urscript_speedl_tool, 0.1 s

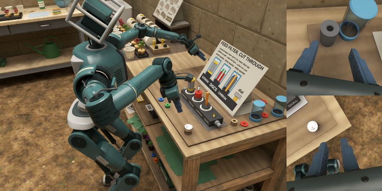R 125 599 802, 34 94 0, -2 1 -100, 23. L 401 734 1572, 74 67 -3, -5 1 -100, 54. Base. Camera 834, -2 55 83, 100 4 0

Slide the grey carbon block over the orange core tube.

speedl(in_tool([0.000, 0.000, 0.000, 0.00, 0.00, 0.00]), a=5) # right
rq_move(202) # right
speedl(in_tool([0.000, -0.020, 0.009, -0.01, 0.06, 0.06]), a=5) # left
rq_move(129) # left
set_base([0.000, 0.000, 0.00])
